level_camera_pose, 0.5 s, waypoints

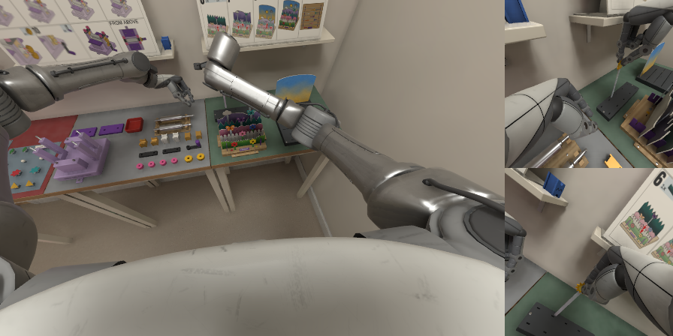R -128 417 680, -5 96 26, -20 -26 94, 0, tips 18 45 133, 18 56 135, 7 47 71, -11 45 62. L -269 484 614, 49 85 -20, -23 -9 -97, 4, tips 16 -36 134, 17 -65 136, 7 -47 80, -11 -44 71. Base. Camera 619, 0 86 50, 100 0 0
R468604420495596526480474594000t500500500i500500500m500500500r500500500 L433621404549585480477491403004t500500500i500500500m500500500r500500500 B500500500

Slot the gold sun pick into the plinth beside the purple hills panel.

R482601402496598522483478596000t504538478i509459472m500501497r500502498 L433621403549585480477491403004i500499500m500501499
